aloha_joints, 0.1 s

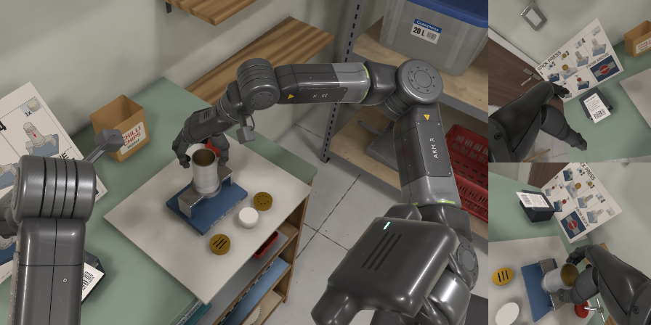R joints 142 56 -111 100 -77 62 -165, 558 -242 159, 1 -1 -100, 88 47 0, 58, tips 15 10 124, 24 83 126, 6 83 125, -10 41 66, -21 40 59. L joints 132 21 -77 72 79 -97 50, 601 91 298, 0 0 -100, -100 0 0, 96, tips 15 12 123, 21 -106 124, 4 -106 125, -13 -107 122, -28 -104 102. Torso joints 142. Base. Camera 199 254 858, 31 -58 -76, -87 -49 2
[2.298, 0.370, -1.338, 1.265, 1.384, -1.699, 0.867, 1.00, 0.015, 0.012, 0.123, 0.021, -0.106, 0.124, 0.004, -0.106, 0.125, -0.013, -0.107, 0.122, -0.028, -0.104, 0.102, 2.478, 0.984, -1.940, 1.750, -1.349, 1.083, -2.876, 0.60, 0.015, 0.010, 0.124, 0.024, 0.083, 0.126, 0.006, 0.083, 0.125, -0.010, 0.041, 0.066, -0.021, 0.040, 0.059, 0.142, 0.000, 0.000, 0.000]

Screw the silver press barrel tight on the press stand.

[2.298, 0.370, -1.338, 1.265, 1.384, -1.699, 0.867, 1.00, 0.015, 0.012, 0.123, 0.021, -0.106, 0.124, 0.004, -0.106, 0.125, -0.013, -0.107, 0.122, -0.028, -0.104, 0.102, 2.474, 0.985, -1.938, 1.744, -1.341, 1.083, -2.883, 0.60, 0.015, 0.011, 0.124, 0.024, 0.083, 0.126, 0.006, 0.083, 0.125, -0.010, 0.041, 0.065, -0.021, 0.040, 0.059, 0.142, 0.000, 0.000, 0.000]
